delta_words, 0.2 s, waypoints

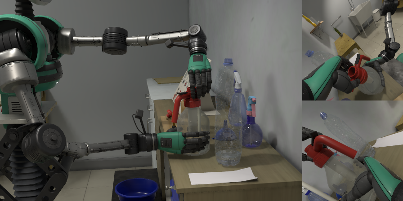R 129 399 1308, 74 0 67, 67 -2 -74, 96, tips 15 -15 121, 21 109 122, 4 107 124, -12 107 121, -28 105 101. L 139 263 1313, 0 100 -1, 10 1 99, 31, tips 21 -27 124, 20 -76 126, 2 -71 125, -12 -66 122, -28 -68 110. Base. Camera 1331, -1 21 98, 100 5 0

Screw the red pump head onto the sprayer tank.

R right 3 down 1 near 2 ccw 1 close 2t498519502i499482504m500489501r501490502l500499501 L left 3 down 5 away 2 tipaway 1 cw 2 close 15t488467486i500528492m503514494r500500500l500500500 B500500500
